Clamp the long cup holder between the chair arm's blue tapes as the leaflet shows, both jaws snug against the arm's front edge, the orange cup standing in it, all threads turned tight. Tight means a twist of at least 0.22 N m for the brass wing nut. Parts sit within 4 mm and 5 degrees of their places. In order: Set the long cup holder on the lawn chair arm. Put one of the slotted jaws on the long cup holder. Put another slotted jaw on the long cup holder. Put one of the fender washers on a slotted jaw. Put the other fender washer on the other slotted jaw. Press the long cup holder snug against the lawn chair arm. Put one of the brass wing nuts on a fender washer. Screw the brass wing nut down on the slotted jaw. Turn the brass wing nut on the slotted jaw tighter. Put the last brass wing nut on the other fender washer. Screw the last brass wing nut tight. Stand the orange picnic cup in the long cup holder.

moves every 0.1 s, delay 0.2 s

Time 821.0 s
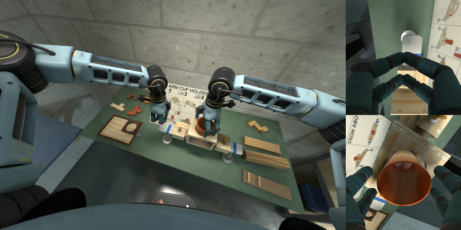C552 R535606321500600500521500402085t519450631i519551631m481550631r481450631e601554283 L485612331500600500531500595000t519505628i519496626m481496626r481505626e420529302

R536474507 Lt500499500i500502499m500502499r500498499
R547483509 Lt500504502i500494503m500494503r500506503
R552490511 Lt500504502
R550495510500500499500 Li500495502
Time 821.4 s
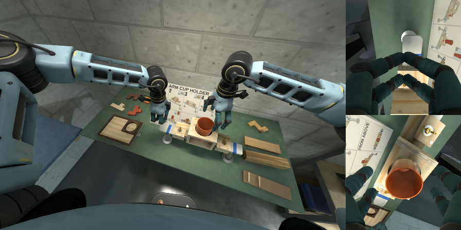C552 R544596323499600500521500402085t519450631i519551631m481550631r481450631e605550280 L485612331500600500531500595000t519507629i519495626m481494627r481506627e420529302

R541498508 Lt500491496i500512494m500512494r500488494
R530499505 Lt500478487i500530479m500530479r500470479
R515499502 Lt500471479i500539466m500539466r500461466
R505499500 Lt500478485i500531475m500530475r500469475
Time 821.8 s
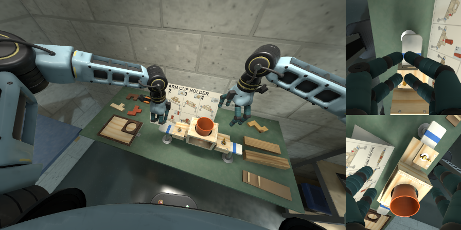C552 R560594327499600500521500402085t519450631i519551631m481550631r481450631e612550273 L485612331500600500531500595000t519506629i519494627m481494627r481507627e419529302

Lt500484490i500523484m500523484r500477484
Lt500490494i500515490m500515490r500485490
Lt500496498i500506496m500506496r500493496
Lt500502501i500497501m500497501r500503501
Lt500504502i500494503m500494503r500506503
